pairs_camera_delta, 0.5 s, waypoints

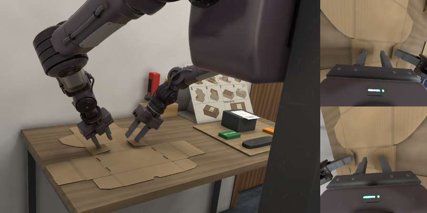R -104 114 1218, -62 77 16, 66 40 64, 40. L -204 123 1150, 16 69 70, 76 -54 36, 40. Base. Camera 487, 10 -96 -27

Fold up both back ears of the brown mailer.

R: position x=+35 y=-39 z=-42 rotation rx=+5.0 ry=+2.8 rz=-7.0 | L: position x=+22 y=-37 z=-52 rotation rx=-5.2 ry=-2.5 rz=+6.8 | base forward=+0 left=+0 turn_left=+0.0
